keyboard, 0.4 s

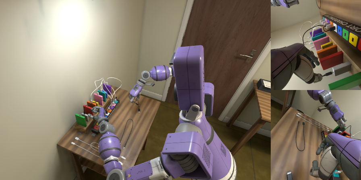R 71 930 914, -3 100 -2, -67 -4 -74, 10, tips 17 30 106, 18 65 108, 6 43 74, -10 40 66. L -222 881 738, -88 27 38, -38 5 -92, 25, tips 15 -27 125, 23 -67 126, 6 -67 126, -10 -40 66. Base. Camera 1049, 5 66 75, 100 -8 0

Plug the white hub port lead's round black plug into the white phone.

L> a12 f5 w6 x12 thumb 0 -6 0 index 0 5 -1 middle 0 6 -1 ring 0 -1 0
